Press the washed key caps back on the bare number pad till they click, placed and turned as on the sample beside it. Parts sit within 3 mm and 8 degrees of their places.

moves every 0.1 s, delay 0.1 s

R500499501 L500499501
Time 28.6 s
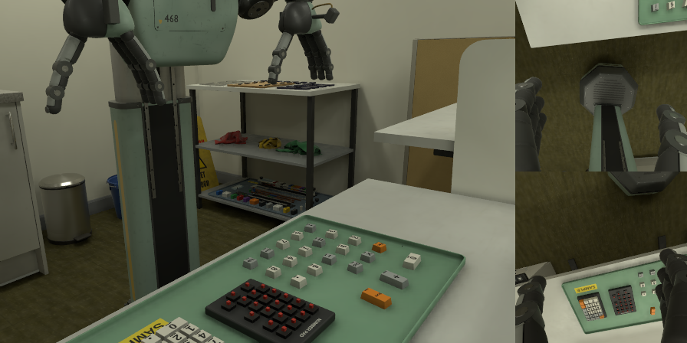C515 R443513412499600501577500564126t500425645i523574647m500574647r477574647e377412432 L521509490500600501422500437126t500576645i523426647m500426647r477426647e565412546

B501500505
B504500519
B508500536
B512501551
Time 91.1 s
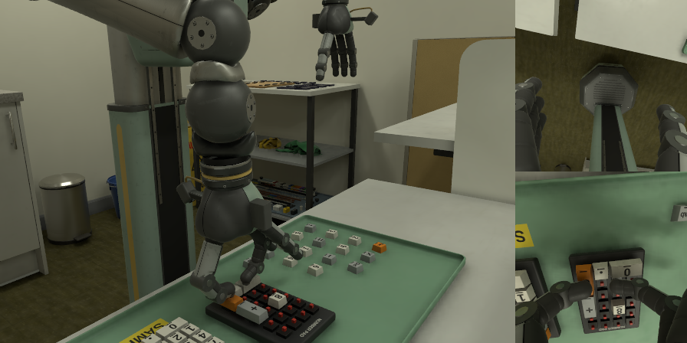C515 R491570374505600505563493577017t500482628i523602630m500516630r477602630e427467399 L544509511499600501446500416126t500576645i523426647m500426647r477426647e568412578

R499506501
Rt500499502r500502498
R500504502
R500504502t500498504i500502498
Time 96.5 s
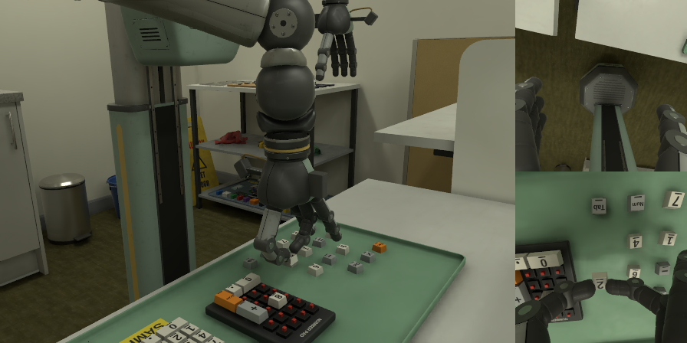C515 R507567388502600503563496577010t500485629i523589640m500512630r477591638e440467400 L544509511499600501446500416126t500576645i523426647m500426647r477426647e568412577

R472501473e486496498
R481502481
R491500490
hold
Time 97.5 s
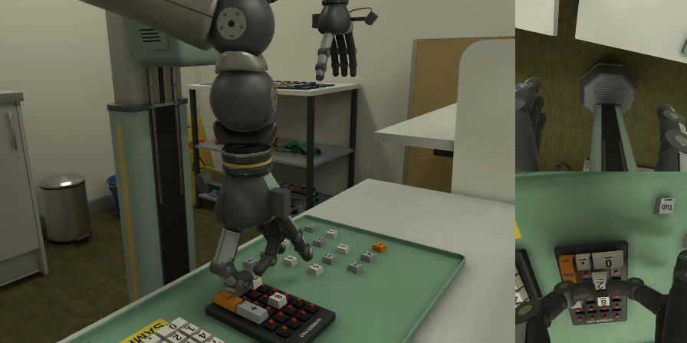C515 R496568377502600503563496577010t500485629i523589640m500512630r477591638e431466399 L544509511499600501446500416126t500576645i523426647m500426647r477426647e568412578

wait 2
R500500502
R500502502
R500504501
R500505501
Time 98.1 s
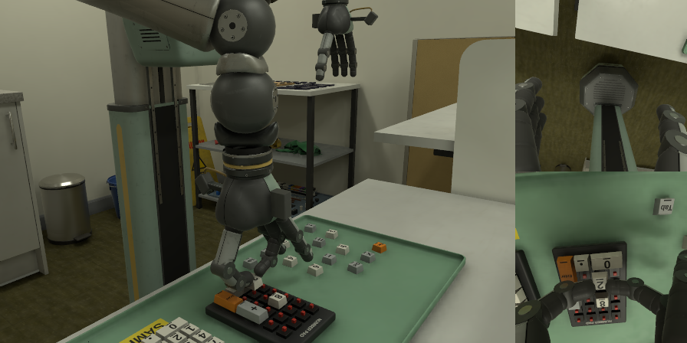C515 R496569377502600503563496577010t500485629i523589640m500512630r477591638e432466399 L544509511499600501446500416126t500576645i523426647m500426647r477426647e568412578

R500503502
R500501501
R500500501
hold
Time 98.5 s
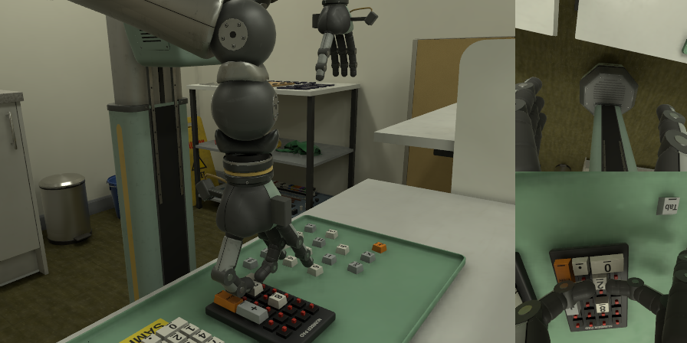C515 R496571377502600503563497577010t500485629i523589640m500512630r477591638e432467399 L544509511499600501446500416126t500576645i523426647m500426647r477426647e568412578

hold
Rt500503498m500496498
R499499501501499499500t500501500i500501500m500499500
R499498501t500499500m500501500
R499497501
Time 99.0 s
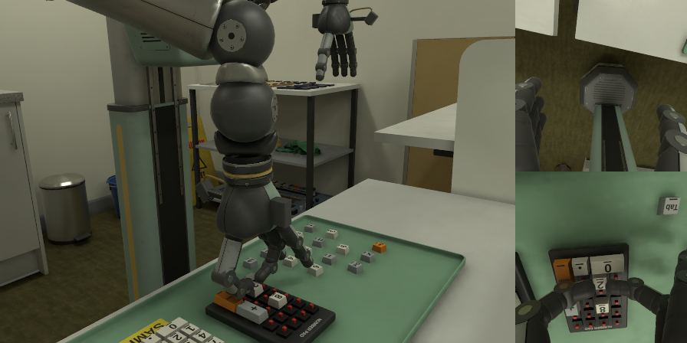C515 R496571377503600504563495578010t500485629i523589640m500512630r477591638e432467399 L544509511499600501446500416126t500576645i523426647m500426647r477426647e568412578

R500494501501501499500t500498500i500500501m500502500
R501491502502501498500t500497500i500506496m500504500r500505496
R504493507i500509493r500507494
R508498512i500509493r500507494
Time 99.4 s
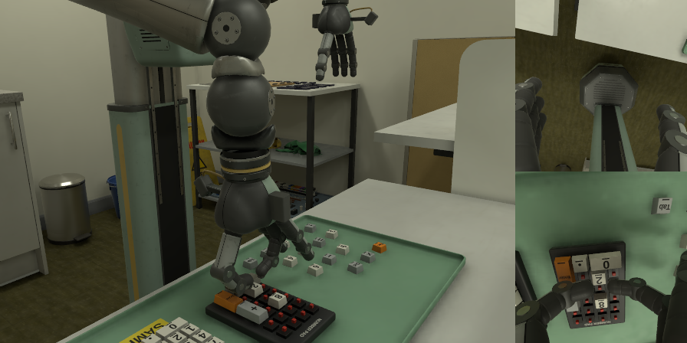C515 R496569378505600506563493577015t500483629i523592638m500515630r477593637e431466399 L544509511499600501446500416126t500576645i523426647m500426647r477426647e568412578

R507501510i500507494r500507494
R503503505i500506494r500505496
R500504501i500504496r500504497
R499505501
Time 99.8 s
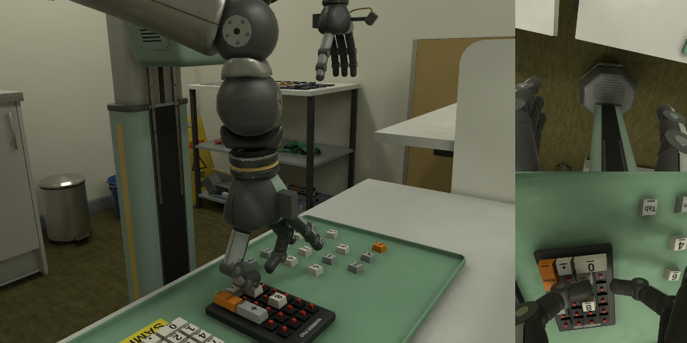C515 R499570380505600506563493577017t500482629i523598633m500516630r477602630e432467399 L544509511499600501446500416126t500576645i523426647m500426647r477426647e568412578

R499506501i500502498
R499506502i500505496
R499506502
hold
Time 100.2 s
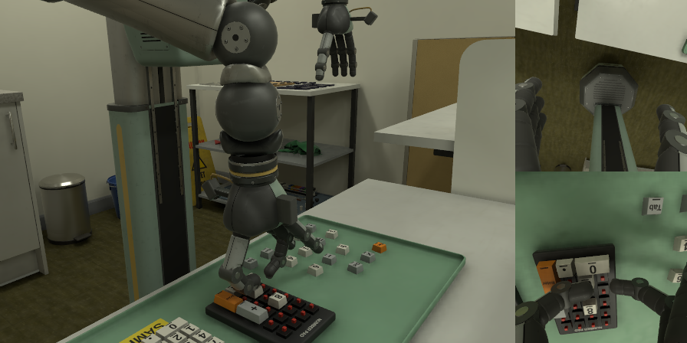C515 R499571380505600505563493577016t500483627i523600632m500516630r477603629e432468399 L544509512499600501446500416126t500576645i523426647m500426647r477426647e568412577

Rt500498503
R500504503t500497504
R500503503t500497505
R502496505t500496505
R507489508500501500500t500496505
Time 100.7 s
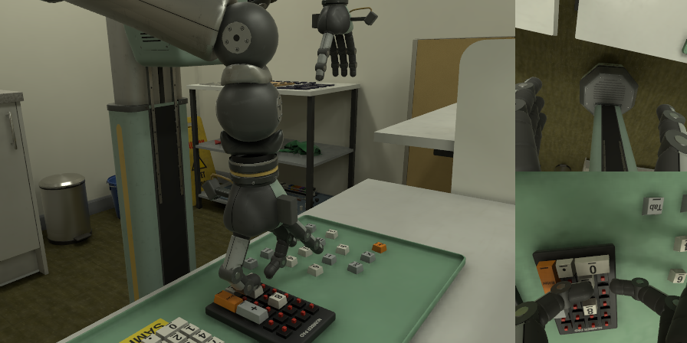C515 R499571380505600505563493577017t500482627i523602630m500516630r477603629e433468399 L544509512499600501446500416126t500576645i523426647m500426647r477426647e568412577

R521490517500502500500
R534494526500504501500t500501499
R542498532499504501500e540502505
R543499533499504501500t500502498
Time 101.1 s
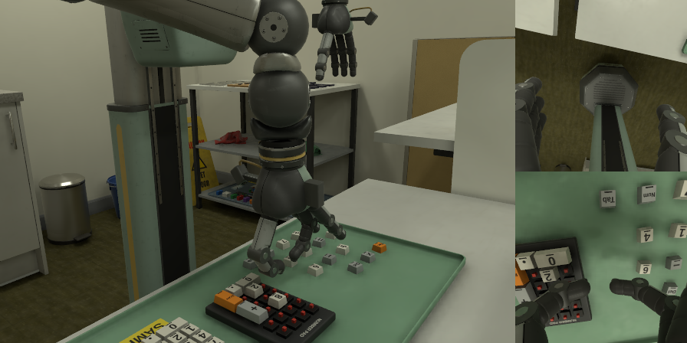C515 R512568390504600504567494574019t500480630i523602630m500516630r477603629e443468400 L544509511499600501446500416126t500576645i523426647m500426647r477426647e568412578

R544498533499505501500
R543498533499505501500
R544499533499505500500
R543500532499505500500
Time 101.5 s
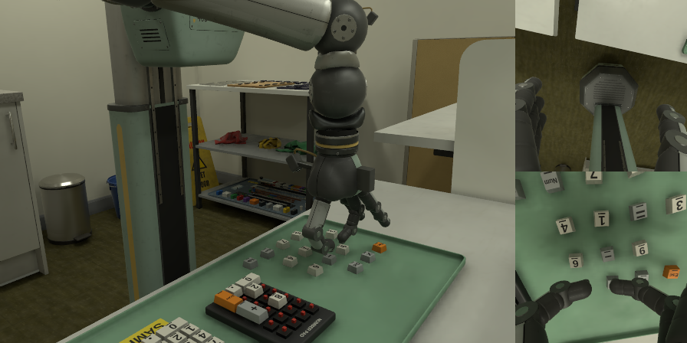C515 R532568403503600503572496569018t500481629i523602630m500516630r477603629e461470405 L544509511499600501446500416126t500576645i523426647m500426647r477426647e568412577

R541502531499504501500
R536505528500503501500
R524512519500502500500
R511516509
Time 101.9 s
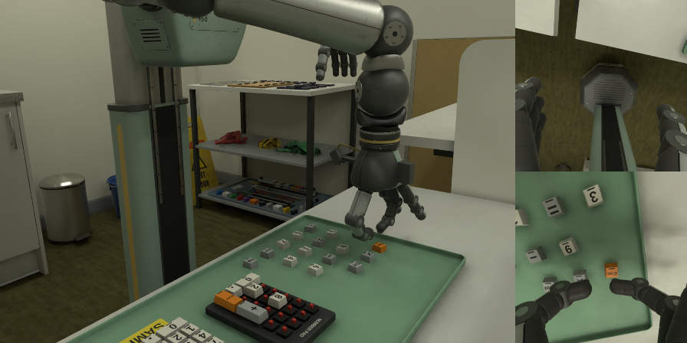C515 R547571414501600502576498565018t500481629i523602630m500516630r477603629e477473414 L544509512499600501446500416126t500576645i523426647m500426647r477426647e568412577

R502511503
R499503501
hold
hold
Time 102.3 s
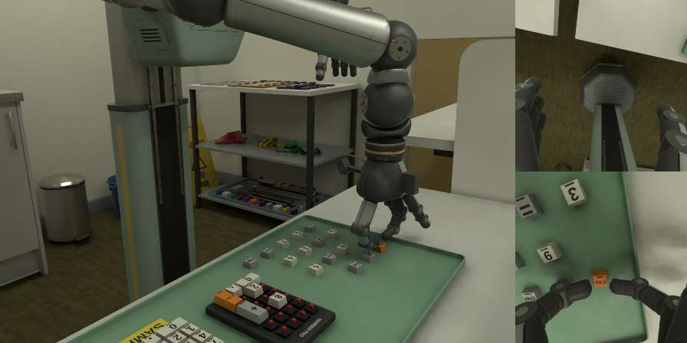C515 R548574415502600502576498565018t500481629i523602630m500516630r477603629e479475415 L544509511499600501446500416126t500576645i523426647m500426647r477426647e568412577

hold
R500499501500501500500
R499500501t500503500m500497500
R499503501499500500500t500505500m500495500
R499503500
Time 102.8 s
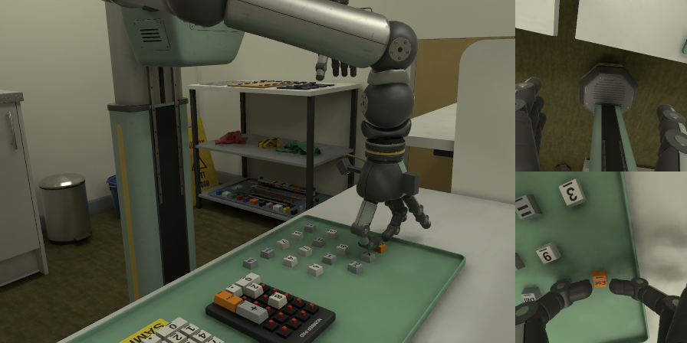C515 R548575415502600501576498565014t500483629i523602630m500514630r477603629e479476415 L544509512499600501446500416126t500576645i523426647m500426647r477426647e568412578

Rt500502500m500499500
Rt500501499i500500499m500497499r500499501
Rt500502498i500497503m500495498r500495504
Ri500494505r500493506
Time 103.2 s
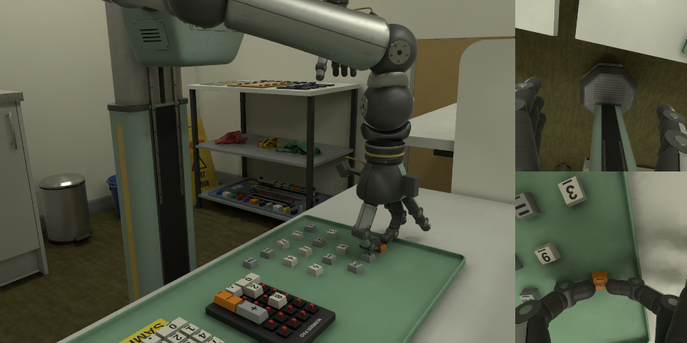C515 R548575415502600501576498565010t500485629i523600631m500512630r477602630e479476415 L544509512499600501446500416126t500576645i523426647m500426647r477426647e568412578

Rt500503498i500494505r500494505
R499494501i500495504m500495498r500494505e503495501
R499486501i500496503r500495504e502490499
R494480493500499500500t500504498i500497502
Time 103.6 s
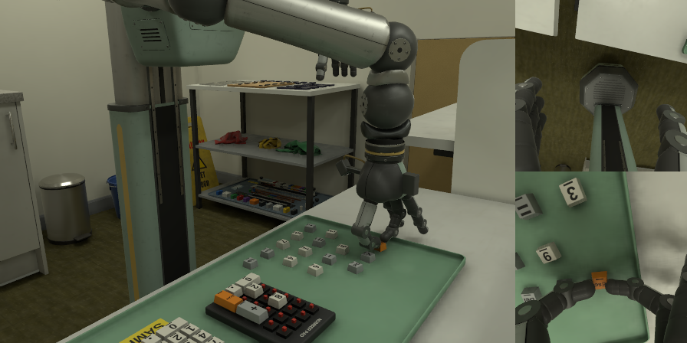C515 R548573415502600501576498565010t500485629i523593637m500512631r477594637e479473415 L544509511499600501446500416126t500576645i523426647m500426647r477426647e568412577

R485480482500497500500
R478484471500496499500e481484485
R471492463501496500500i500497502e477485486
R469497459501496500500e479493487
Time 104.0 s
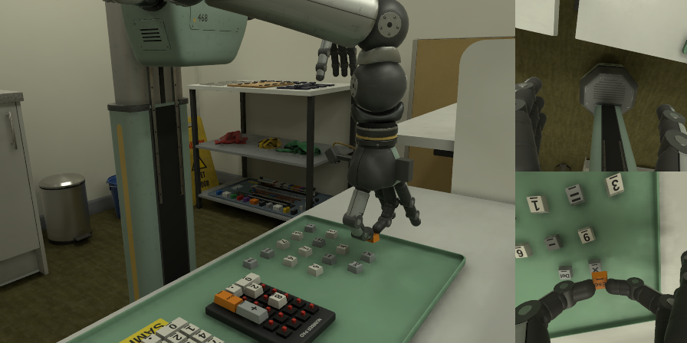C515 R541567405502600501573498568010t500485629i523591638m500512631r477592638e473469410 L544509512499600501446500416126t500576645i523426647m500426647r477426647e568412577

R469499458500496500500e479498489
R469499459500495500500e480497491
R469499459500495500500
R469499460500496500500
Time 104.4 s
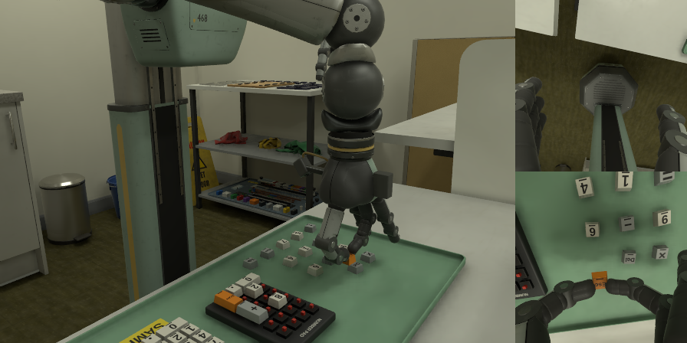C515 R526567384502600503568497574010t500485629i523589640m500512631r477592638e460465404 L544509511499600501446500416126t500576645i523426647m500426647r477426647e568412578

R471499463500496499500
R476500469499497499500
R482502477499498500500
R488501485
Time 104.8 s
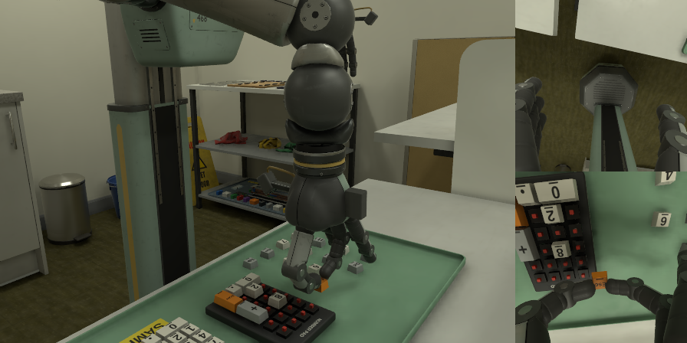C515 R516567371503600503564496576010t500485629i523589640m500512631r477592638e454465402 L544509511499600501446500416126t500576645i523426647m500426647r477426647e568412578

R495500495500499500500
hold
hold
hold
R500500501
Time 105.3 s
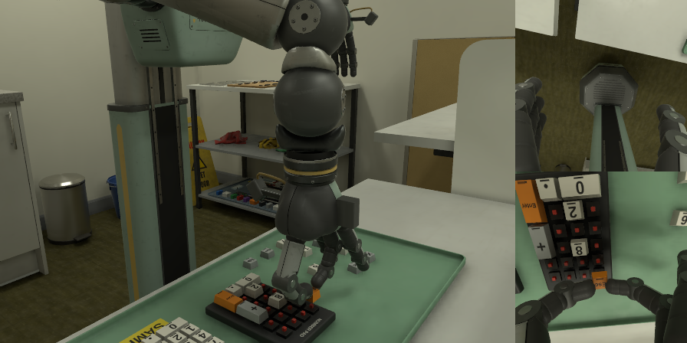C515 R514568369503600503563496577010t500485629i523589640m500512631r477592638e454466402 L544509511499600501446500416126t500576645i523426647m500426647r477426647e568412578

R501502501500501500500
R500504501t500503499i500499500m500494497r500499500
R500504502
R499503502i500498501
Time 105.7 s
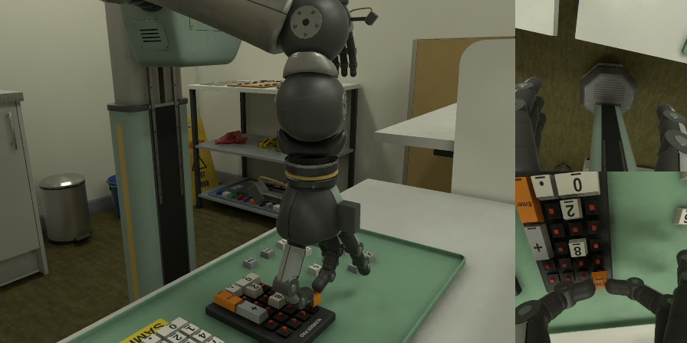C515 R514570368503600503564496577010t500485629i523588640m500512631r477591639e454467402 L544509511499600501446500416126t500576645i523426647m500426647r477426647e568412578

R499502501i500496502r500496503
Rr500494504
Rt500504498r500495503
Ri500497501r500499500
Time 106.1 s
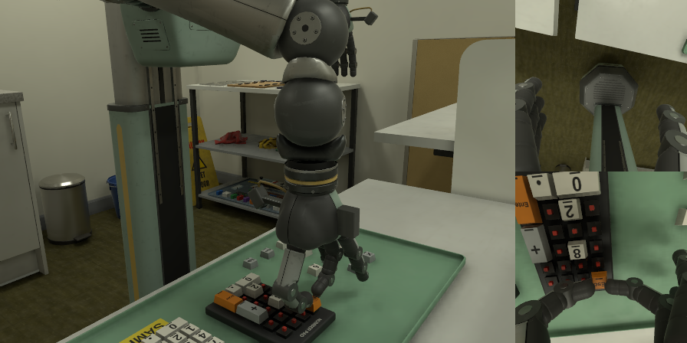C515 R514571368503600503564496577009t500484630i523584642m500511631r477586642e455467402 L544509511499600501446500416126t500576645i523426647m500426647r477426647e568412578

Ri500498501r500500499
Rt500503499m500496498r500499500
Rt500501499i500501500m500498499r500499501
R500499501501500499500t500499500m500501500
Ri500501499
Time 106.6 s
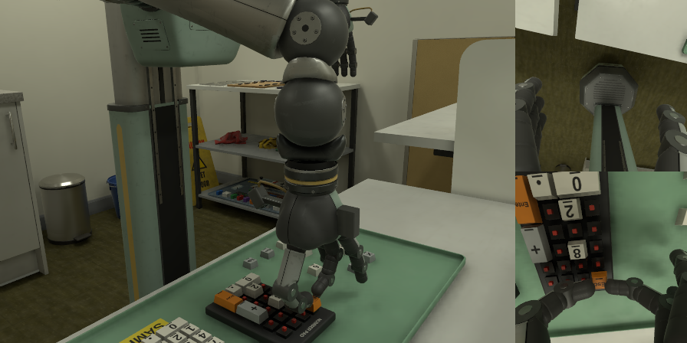C515 R514571368503600503564496577009t500484630i523583643m500511631r477585642e455467402 L544509511499600501446500416126t500576645i523426647m500426647r477426647e568412577

R499497501t500498500m500502500
R499494502500500499500t500497500i500508495m500504500r500507496
R500491503501499499500i500513492m500505500r500511492
R504493508501499499500i500515491r500510493
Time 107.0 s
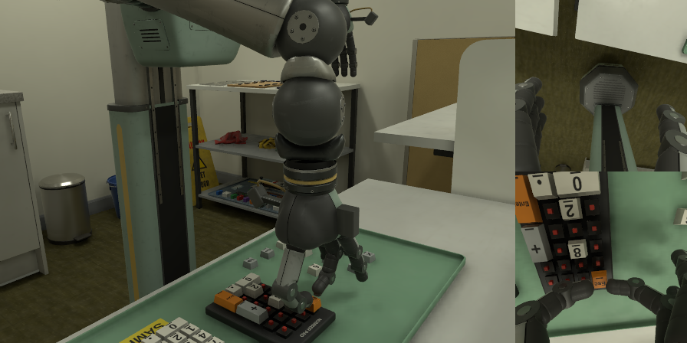C515 R514569368504600504564494577014t500482630i523587640m500514631r477589640e453467402 L544509511499600501446500416126t500576645i523426647m500426647r477426647e568412578

R509497512i500510493m500502500
R506502510i500507494r500505496
R502503505i500504496r500505496
R499504501i500503497
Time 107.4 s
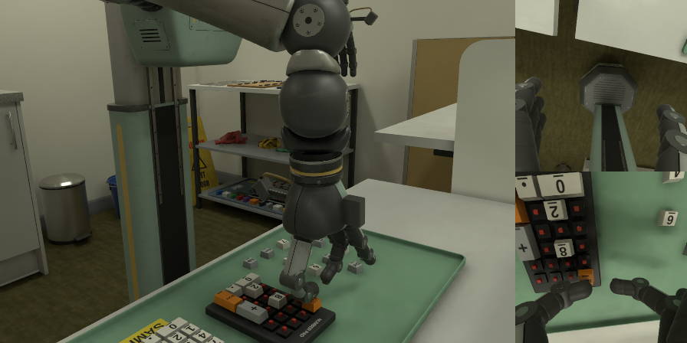C515 R516569372505600505563493577018t500481629i523600631m500517631r477594636e454467402 L544509511499600501446500416126t500576645i523426647m500426647r477426647e568412578

R499505501
R499506501r500504497
R500507502r500504497
R500506502r500504497
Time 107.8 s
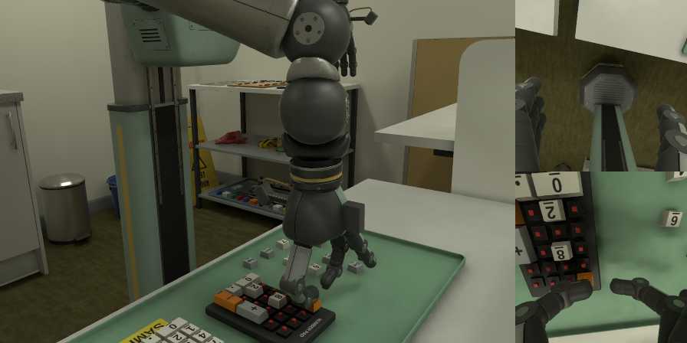C515 R516571371505600505563493577017t500482628i523602629m500517631r477597634e455468403 L543509512500600501446500416126t500576645i523426647m500426647r477426647e568412577

R500505502r500504496
Rt500498503
hold
R500503503t500497504
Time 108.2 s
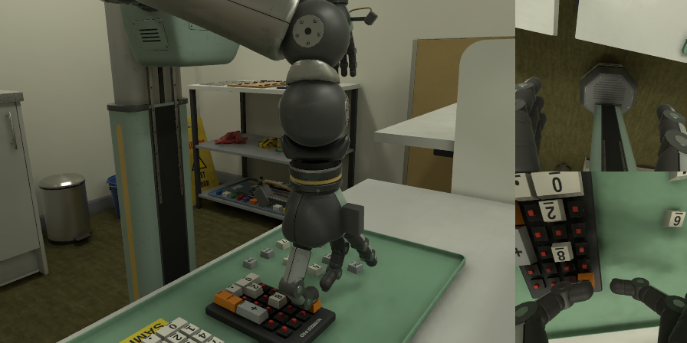C515 R516571371505600504564494577016t500483627i523602629m500517631r477601631e455468403 L544509512499600501445500416126t500576645i523426647m500426647r477426647e568412577

R501496505t500497505
R502489511t500497505
R506490527500499500500e496492498
R509493543500498500500t500500499i500501500e498494498
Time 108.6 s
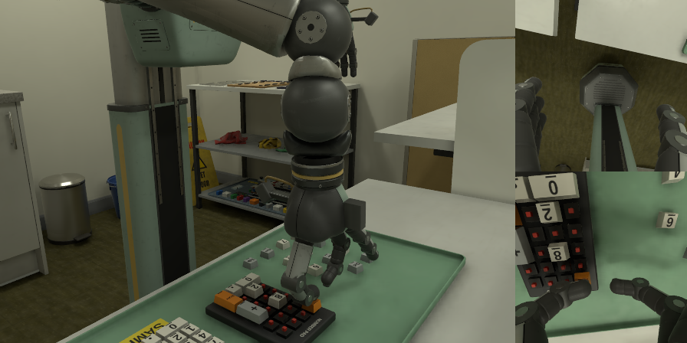C515 R517570373504600505563493577019t500480631i523602629m500517631r477602629e454467402 L544510511499600501446500416126t500576645i523426647m500426647r477426647e568412577

R510497552500498501500t500501498e500499501
R512498554499498501500t500502498e505502502
R513499555499497501500e509502504
R512500555e515503504
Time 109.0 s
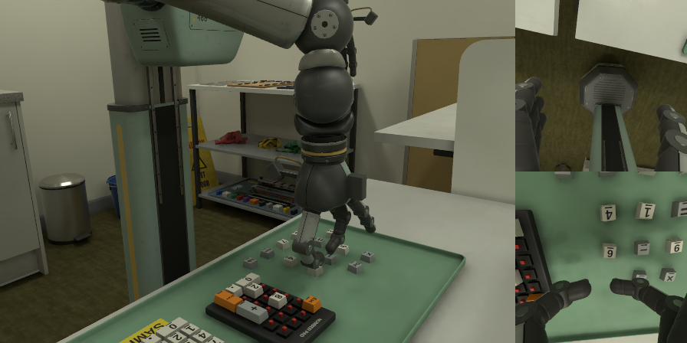C515 R523568396503600504561495579018t500481630i523603629m500517631r477602629e454466402 L544509512499600501446500416126t500576645i523426647m500426647r477426647e568412577

R513499555499498501500
R512499553499498501500
R512500551500497500500
R509507547500498501500
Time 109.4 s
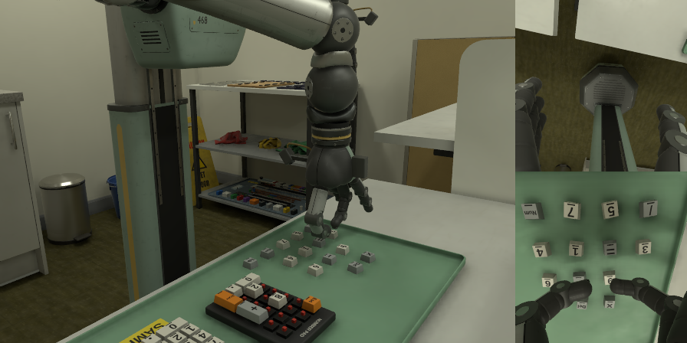C515 R528568419502600502558497581018t500481629i523603629m500517631r477602629e462468405 L544509511499600501446500416126t500576645i523426647m500426647r477426647e568413578

R506513531
R503517516500499500500
R500512505
hold
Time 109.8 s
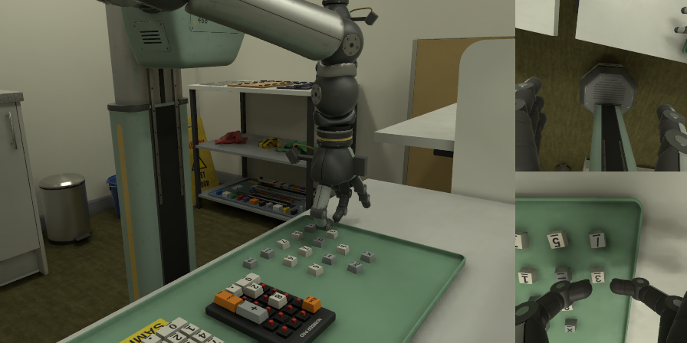C515 R531574431501600502556498583018t500481629i523603629m500517631r477602629e467472408 L544509512499600501446500416126t500576645i523426647m500426647r477426647e568413578

R499499500
hold
hold
R499499498499499500500
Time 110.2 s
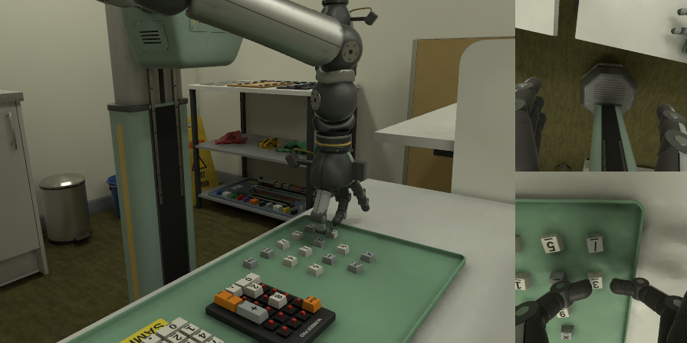C515 R531574431501600502556498583018t500481629i523603629m500517631r477602629e467472407 L544509512499600501446500416126t500576645i523426647m500426647r477426647e568413578

R498499495
R498499496500499500500
hold
hold
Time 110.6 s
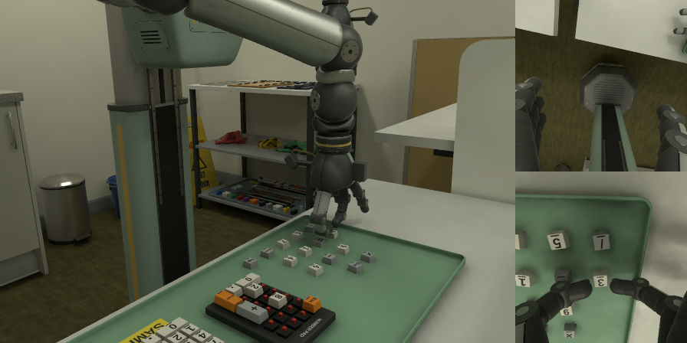C515 R530574429501600502555498583018t500481629i523603629m500517631r477602629e466472407 L544509512499600501446500416126t500576645i523426647m500426647r477426647e568413578

hold
R500502501t500503500m500497500
R500503501t500505500m500495500
R499502501m500495500
Rt500500499m500499499
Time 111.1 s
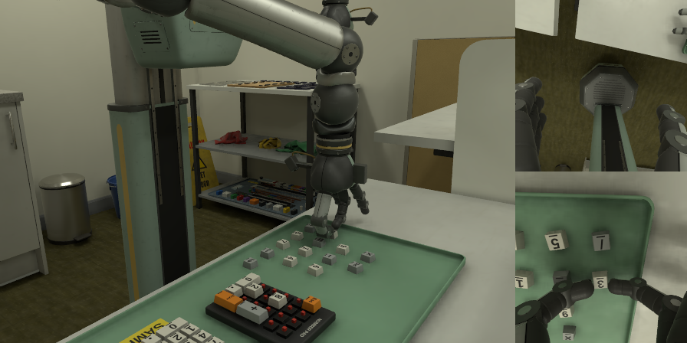C515 R531575429501600502555498583011t500485629i523603629m500513631r477602629e467472407 L544509512499600501446500416126t500576645i523426647m500426647r477426647e568413578

Rt500502498i500498502m500496498r500498502
Rt500503498i500495505m500495497r500495504
Ri500493506r500494505
R500498500i500493506r500494505
R500491500i500494505m500495498r500494505
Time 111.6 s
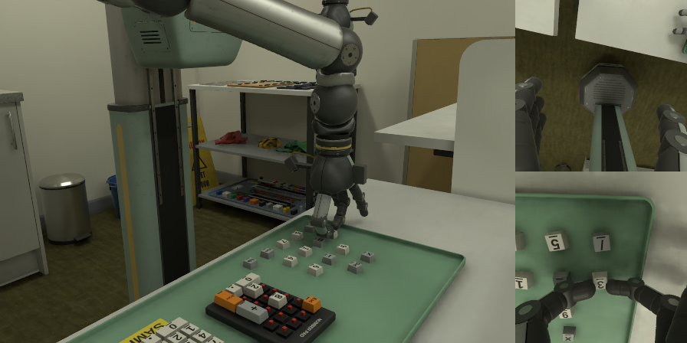C515 R530575429501600502555498583010t500485629i523599633m500512630r477598632e466472407 L544509512499600501446500416126t500576645i523426647m500426647r477426647e568413578

R498483499r500493505e498489498
R491479489i500497502r500493504e490486494
R483481476500501500500r500493504e479487490
R476488465500502500500i500499501r500493504
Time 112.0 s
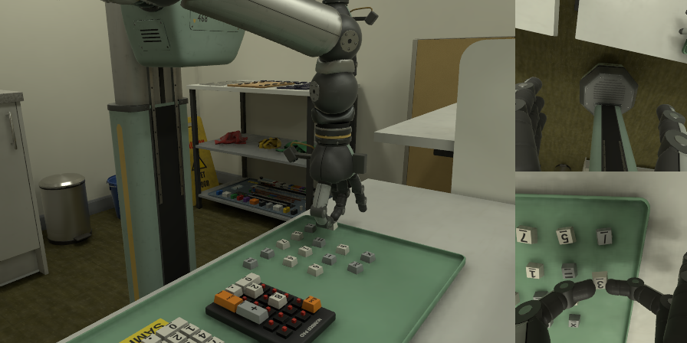C515 R529570427501600502555498583010t500485629i523592638m500512630r477590638e464468406 L544509512499600501446500416126t500576645i523426647m500426647r477426647e568412577

R473495459500502500500i500497502
R471499457500502500500r500495503
R471499457500503500500i500499501
R471499457499503500500i500499500
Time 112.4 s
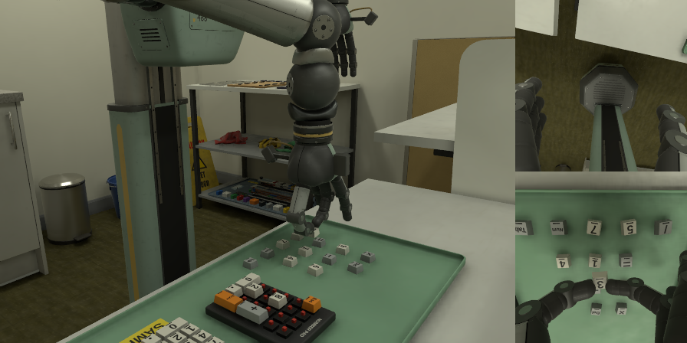C515 R516567408502600502558497581010t500485629i523589640m500512630r477583642e447465400 L544509511499600501446500416126t500576645i523426647m500426647r477426647e568412577

R471499458499502500500
R471499458499502501500e480496497
R471499458500503501500i500497502e483496498
R474498461i500495503e485497499
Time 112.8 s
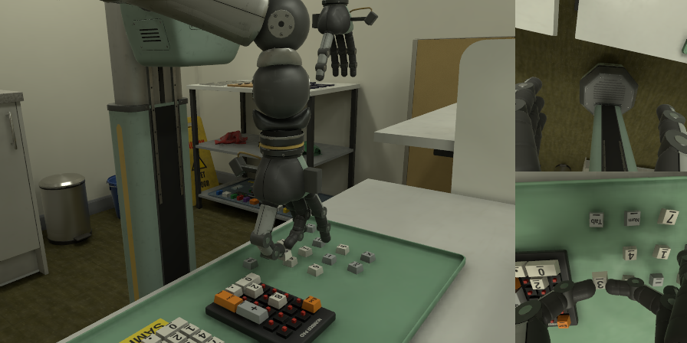C515 R505567391501600501561498580010t500485629i523588640m500512630r477582643e438464399 L544509511499600501446500416126t500576645i523426647m500426647r477426647e568412578

R476499465499502500500e489498499
R480501472
R486502481499501500500
R493501491
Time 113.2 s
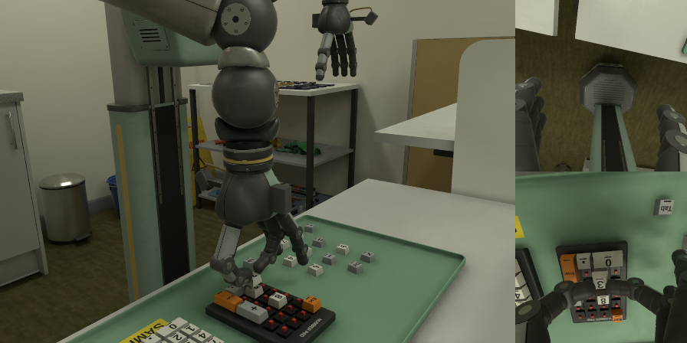C515 R494567375501600501563498578010t500485629i523584643m500512630r477582643e431463399 L544509511499600501446500416126t500576645i523426647m500426647r477426647e568412578

R497499498
hold
hold
R500500501
R501502501
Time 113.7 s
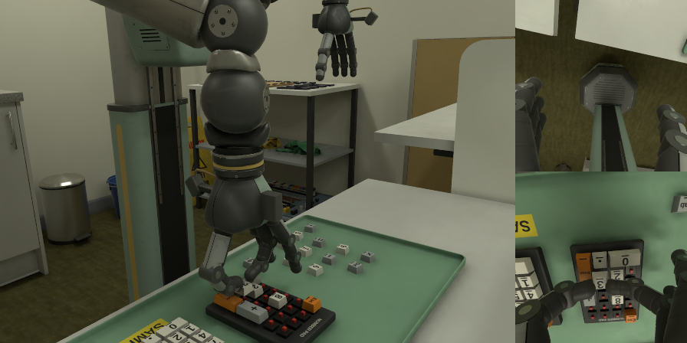C515 R493568373501600501563499577010t500485629i523584643m500512630r477582643e431464399 L544509511499600501446500416126t500576645i523426647m500426647r477426647e568412578

R500504502
R500504502
R500503501
R500501501
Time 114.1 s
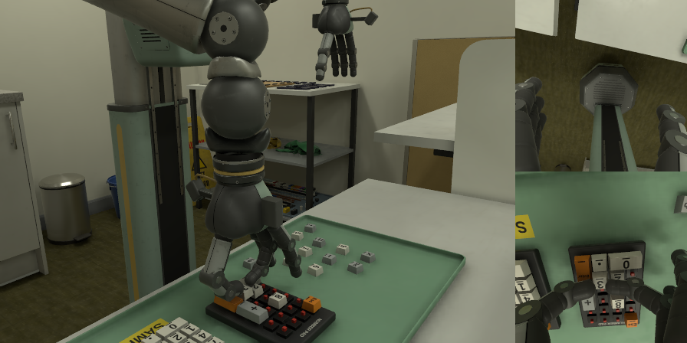C515 R493570373501600501563499577010t500485629i523584643m500512630r477582643e431464399 L544509511499600501446500416126t500576645i523426647m500426647r477426647e568412578

hold
hold
R500499501501500499500i500499500m500496499
Rt500501500m500499500
